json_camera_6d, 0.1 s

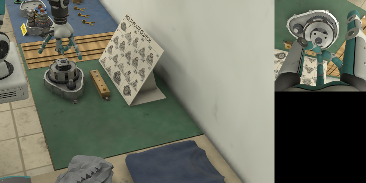R -344 -184 1753, -5 82 57, 20 -55 81, 8, tips 0 -12 133, 97 -31 142, 7 10 132, -7 10 133, -93 -31 143. Base. Camera 1859, 6 -81 -58
{"arm": {"position": [-0.344, -0.184, 1.753], "rotation": [-0.978, -0.155, 0.141, 0.204, -0.553, 0.808], "gripper": 0.008, "thumb": [0.000, -0.012, 0.133], "index": [0.097, -0.031, 0.142], "middle": [0.007, 0.010, 0.132], "ring": [-0.007, 0.010, 0.133], "little": [-0.093, -0.031, 0.143]}, "base": [0.000, 0.000, 0.000]}

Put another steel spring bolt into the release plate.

{"arm": {"position": [-0.366, -0.173, 1.763], "rotation": [-0.994, -0.100, 0.051, 0.099, -0.570, 0.815], "gripper": 0.000, "thumb": [0.000, -0.008, 0.130], "index": [0.097, -0.031, 0.141], "middle": [0.006, 0.008, 0.131], "ring": [-0.005, 0.007, 0.130], "little": [-0.093, -0.031, 0.143]}, "base": [0.000, 0.000, 0.000]}
